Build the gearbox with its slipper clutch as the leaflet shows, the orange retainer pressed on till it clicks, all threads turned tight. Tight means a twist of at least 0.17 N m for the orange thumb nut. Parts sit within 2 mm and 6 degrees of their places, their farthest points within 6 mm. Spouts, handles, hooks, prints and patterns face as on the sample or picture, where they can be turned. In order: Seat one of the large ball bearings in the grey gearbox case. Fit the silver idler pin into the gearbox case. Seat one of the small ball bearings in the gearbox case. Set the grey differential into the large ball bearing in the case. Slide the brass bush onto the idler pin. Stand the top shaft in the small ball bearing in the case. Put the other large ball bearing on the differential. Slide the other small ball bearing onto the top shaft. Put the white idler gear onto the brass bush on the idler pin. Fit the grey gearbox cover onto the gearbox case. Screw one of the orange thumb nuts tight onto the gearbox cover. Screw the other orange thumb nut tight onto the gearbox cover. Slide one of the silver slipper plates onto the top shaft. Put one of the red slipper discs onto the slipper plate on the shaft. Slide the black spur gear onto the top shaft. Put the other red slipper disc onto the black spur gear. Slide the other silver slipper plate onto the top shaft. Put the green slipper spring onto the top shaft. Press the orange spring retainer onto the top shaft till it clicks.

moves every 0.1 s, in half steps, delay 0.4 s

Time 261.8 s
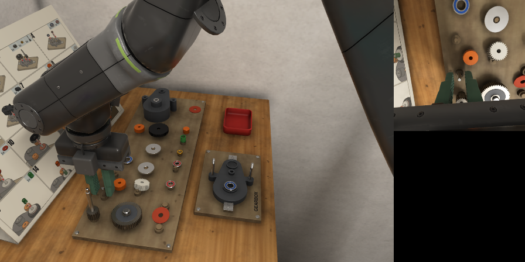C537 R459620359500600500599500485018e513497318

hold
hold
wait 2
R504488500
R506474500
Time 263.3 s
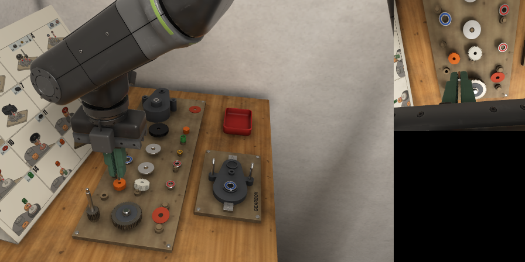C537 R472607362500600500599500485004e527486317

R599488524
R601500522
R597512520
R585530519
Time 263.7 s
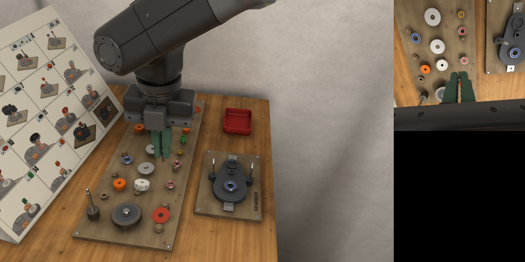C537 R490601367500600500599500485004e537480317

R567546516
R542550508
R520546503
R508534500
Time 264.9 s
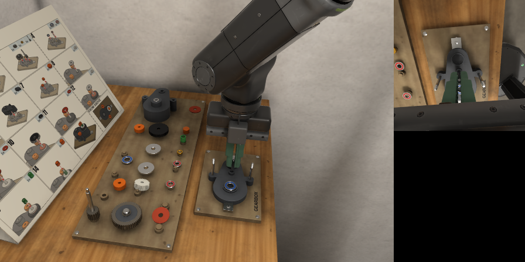C537 R521615374500600500599500485004e545480327

hold
R500498498
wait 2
R502500498
R502502498
R502506500
R502508500
R500510498
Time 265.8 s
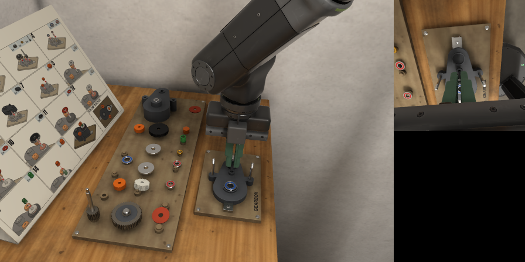C537 R521614374500600500599500485004e545480327

R500512498
R502512500
R502510500
hold
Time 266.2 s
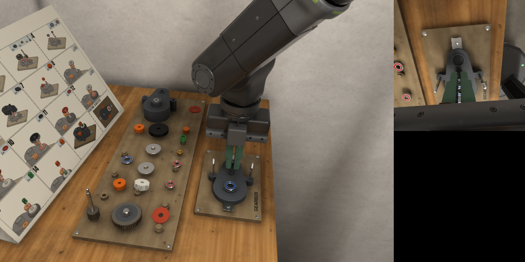C537 R521616374500600500599500485004e544480327

hold
R502504498
R502500498500502500510
R502498498500502500507
hold
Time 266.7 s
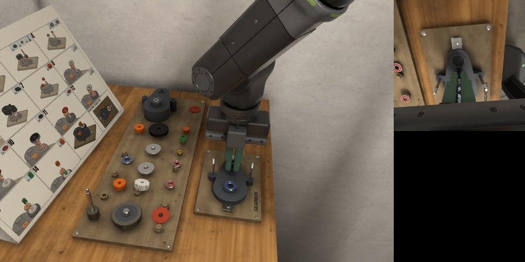C537 R521617374500600500599500485004e543481328

hold
hold
R500490500
R500482500
R502480498
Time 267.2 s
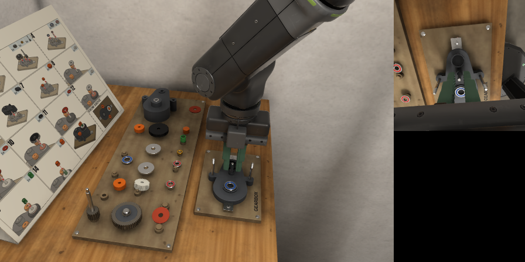C537 R521617374500600500599500484014e544481328

R502484498
R502490498
hold
hold
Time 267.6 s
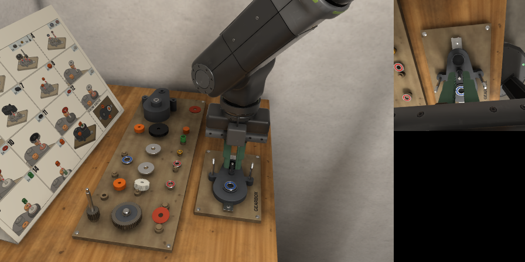C537 R521615374500600500599500484011e544480327

R500498500500500500489
hold
R502500498
hold
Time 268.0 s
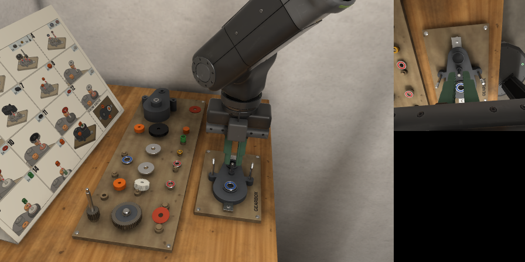C537 R521613374500600500599500484011e546479326

hold
R500502498
R500506498
R502508500
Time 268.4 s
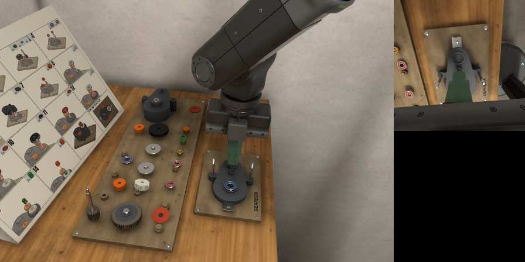C537 R521613374500600500599500484000e546479326

R502508500
R502508498
R502512498
hold
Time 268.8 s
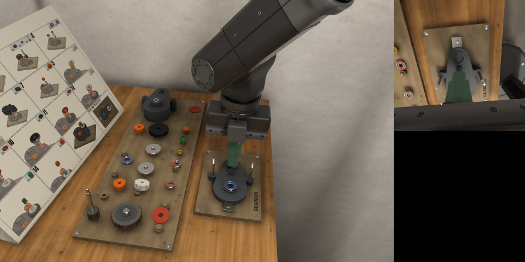C537 R521614374500600500599500484000e545479326

hold
R502500498
R502486498498500500531
R500466500
R494452502
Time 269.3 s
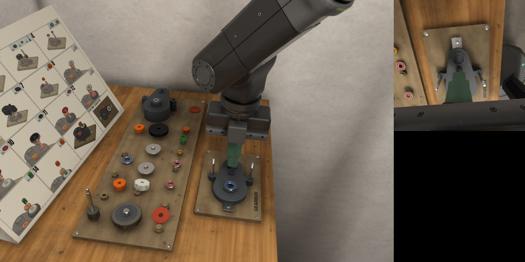C537 R521614374500600501599500484000e545480327

R472460506
R445478515
R420498523
R410514527
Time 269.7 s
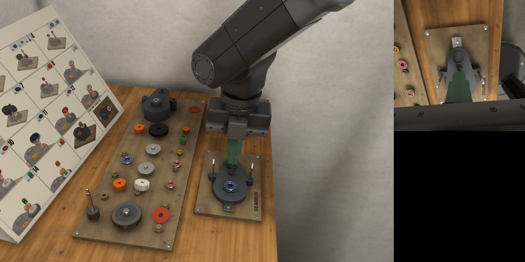C537 R521611374500600500599500484000e547478325

R414530525
R429540520
R453544513
R474542506
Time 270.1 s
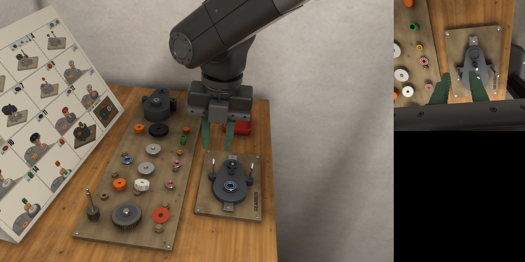C537 R510606377500600500599500484031e544479324

R490532503
R498522500
hold
R502502498
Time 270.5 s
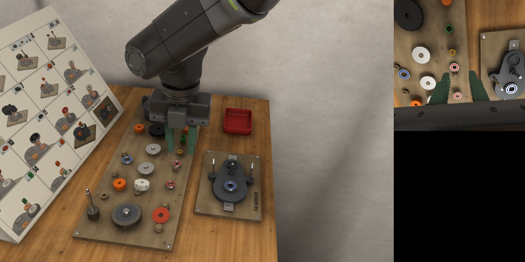C537 R494614382501600499599499484031e532488330

hold
hold
R502508500
R502518500
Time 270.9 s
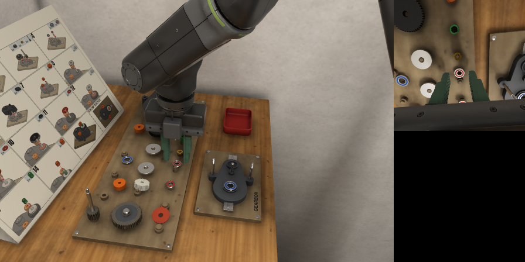C537 R493619382500600500599500484031e529491332

R502518500
R502512498
hold
hold
R500498500500500500479
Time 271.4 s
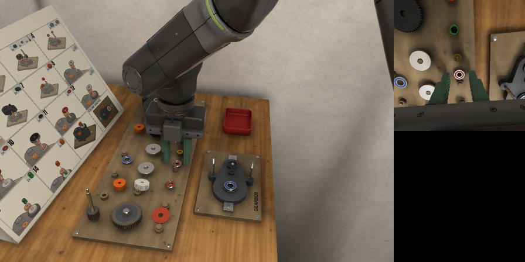C537 R493622383500600500599500484031e528493333

hold
hold
hold
hold
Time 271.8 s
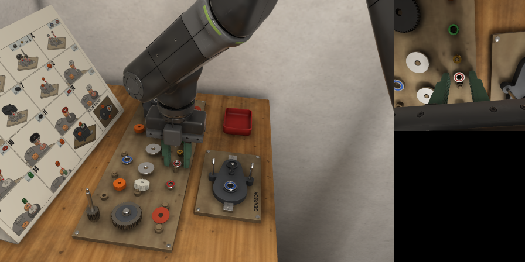C537 R493623382500600500599500484031e527493334

hold
R502498498
R502488498
R504474498
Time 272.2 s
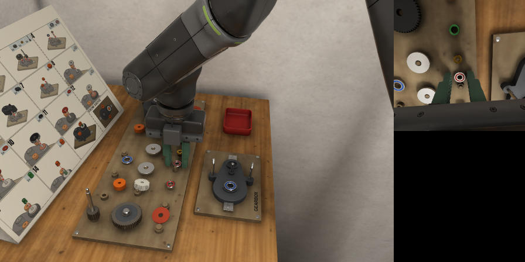C537 R493623383500600500599500484018e527493334

R512454499
R526438498
R554440495
R583452493
R595472492
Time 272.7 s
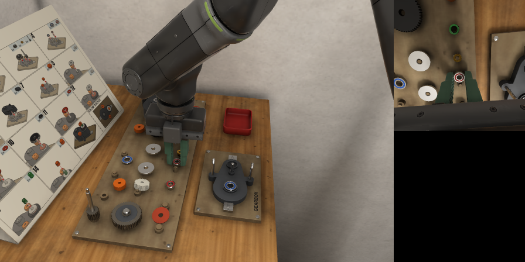C537 R493621382500600500599500484018e528492333

R595490490
R581510491
R560524494
R532536496
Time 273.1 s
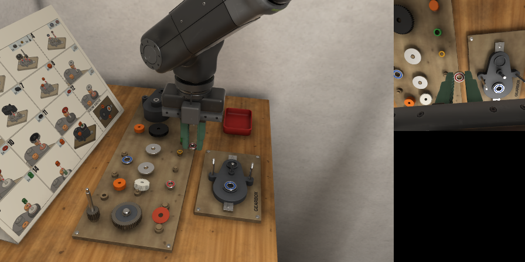C537 R504609382500600500599500484018e539483328

R512542499
R502536498
R500522498
R500508498
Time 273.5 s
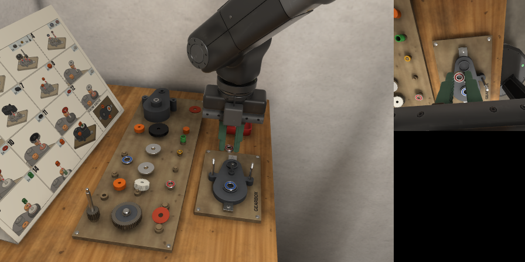C537 R521610380500600500599500484018e547480328

hold
hold
R500500500
R500502500
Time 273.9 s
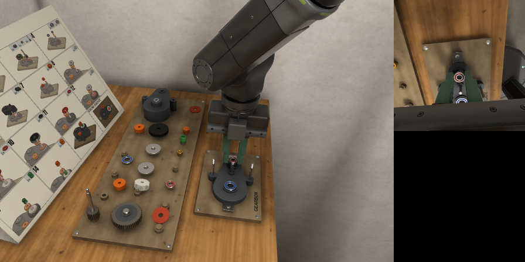C537 R522618380500600500599500484018e543483332

R502504498
R502506498
hold
R500502498502500500510
R500502498502500500506
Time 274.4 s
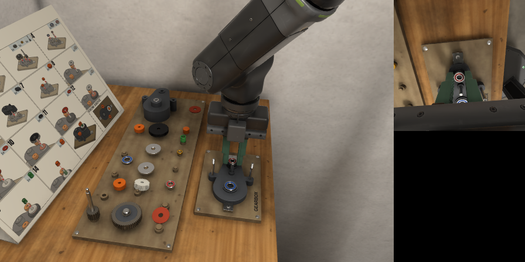C537 R522619380500600500599500484018e543483333

hold
hold
hold
R502494498
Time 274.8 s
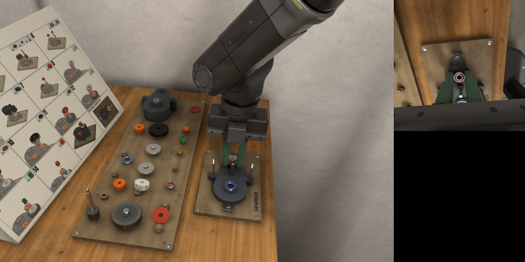C537 R522620380500600500599500484018e542484333

R502490498
R502488500
R500490500
hold
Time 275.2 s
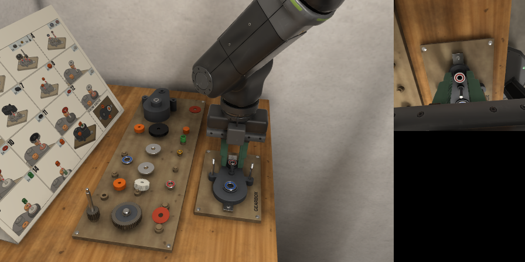C537 R522620380500600500599500484024e542484333

hold
R502500498500500500488
hold
R502498498
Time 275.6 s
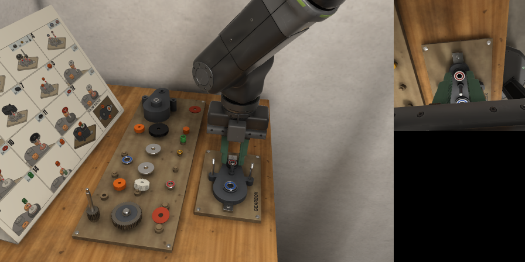C537 R522618380500600500599500484024e543483332

hold
hold
hold
hold
R502502498
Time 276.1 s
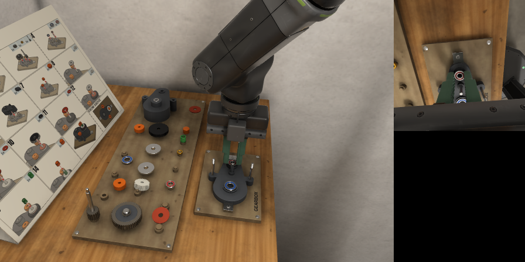C537 R522618380500600500599500484012e543483332

R502506498
R502508498
R500508498
R500510498
R500512498
hold
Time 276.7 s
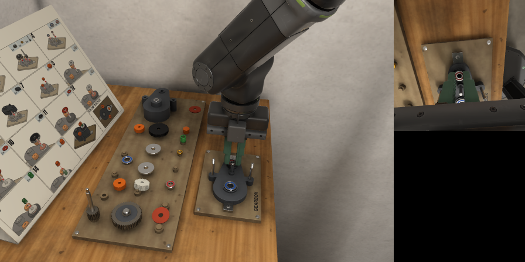C537 R522619380500600500599500484012e543483332

hold
R502498498
R502484498
R500458500
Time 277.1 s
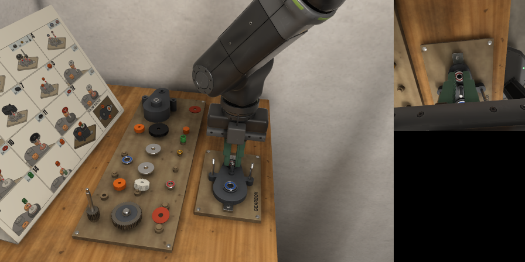C537 R522620380500600501599500484012e542484333

R500438498500500502540
R494442494500500502540
R483458487500500500540
R460472472500500498540
R438482456500500500537
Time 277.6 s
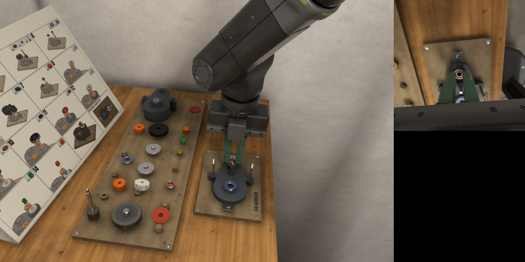C537 R522616380500600500599500484012e544482331

R425490446
R419494441
R415498439
R415502441
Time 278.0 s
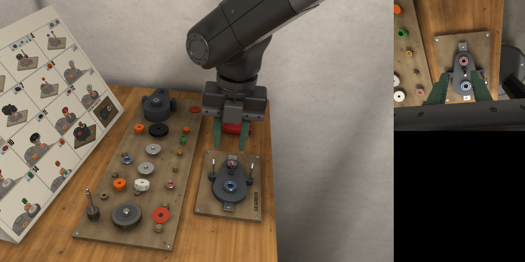C537 R517606377500600500599500484048e547478324

R415508441
R417510441
R421514445
R431518450
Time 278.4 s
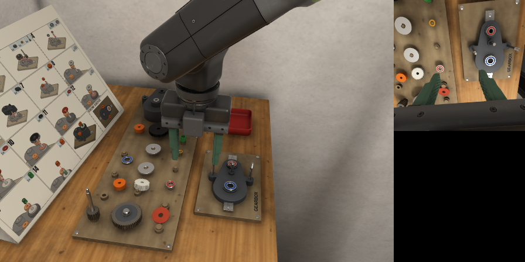C537 R500605365500600500599500484064e541478317

R446522461
R462524472
R481522485
R494518494
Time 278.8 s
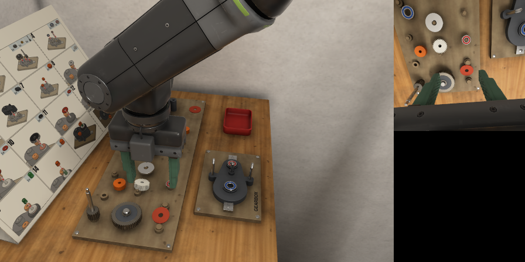C537 R481607352500600500599500484064e531481312

R502508500
hold
hold
hold
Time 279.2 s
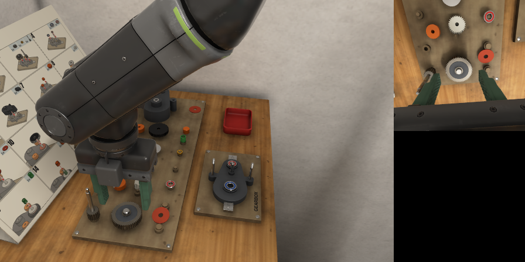C537 R472612346500600500599500484064e524486309

hold
hold
R504498500
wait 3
R502508500
R502520500
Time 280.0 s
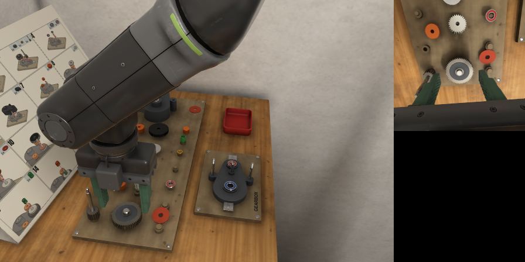C537 R472614346500600500599500484064e523486310

R502526500
R502526500
R502520498
R504512498
hold
